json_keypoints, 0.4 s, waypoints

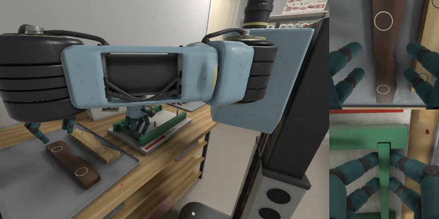R 388 99 48, 1 3 -100, 22 98 3, 5, tips 19 -10 130, 19 10 130, -19 11 130, -19 -10 130. L 563 299 108, 0 -1 -100, -18 -98 1, 51, tips 19 33 131, 19 -34 131, -19 -34 131, -19 34 131. Base. Camera 76 521 376, 38 -84 -39, -90 -43 4
{"right": {"points": [386.1, 95.6, 168.3, 385.2, 87.1, 48.0, 390.5, 111.1, 48.8], "thumb": [18.6, -10.4, 129.6], "index": [18.6, 10.5, 130.3], "middle": [-18.6, 10.6, 130.4], "ring": [-18.6, -10.3, 130.2]}, "left": {"points": [563.0, 299.6, 228.3, 556.9, 263.9, 108.5, 569.4, 333.7, 108.0], "thumb": [19.0, 33.3, 130.7], "index": [18.6, -33.8, 130.6], "middle": [-18.6, -33.7, 130.6], "ring": [-18.6, 33.9, 130.7]}, "base": [0.0, 0.0, 0.000]}

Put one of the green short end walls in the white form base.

{"right": {"points": [386.3, 95.5, 167.8, 384.0, 81.1, 47.3, 392.0, 117.0, 48.5], "thumb": [18.6, -17.9, 130.4], "index": [18.6, 17.8, 130.7], "middle": [-18.6, 17.9, 130.8], "ring": [-18.6, -17.7, 130.5]}, "left": {"points": [563.2, 299.4, 228.2, 557.0, 263.6, 108.4, 569.7, 333.7, 108.0], "thumb": [19.0, 33.5, 130.4], "index": [18.6, -34.0, 130.5], "middle": [-18.6, -34.1, 130.7], "ring": [-18.6, 34.3, 130.7]}, "base": [0.0, 0.1, 0.000]}
